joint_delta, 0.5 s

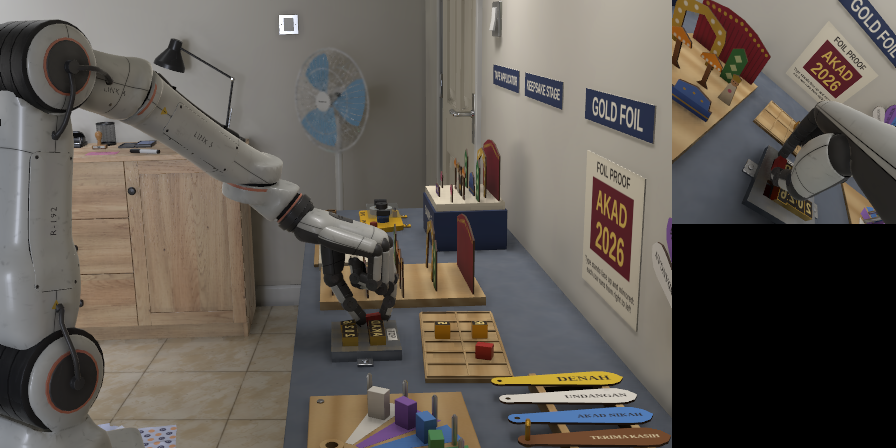R joints -37 1 121 -75 55 80, 564 194 842, 16 -12 -98, 93 -32 19, 6, tips 21 49 176, 22 88 178, 10 64 89, -14 61 80, -31 60 72. Torso joints 320. Base. Camera 86 -990 1298, 33 92 -23, 94 -34 -3

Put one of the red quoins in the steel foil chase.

R552502471648450388494t503524492i504473491m500500500r500500500l501500500 B500500500
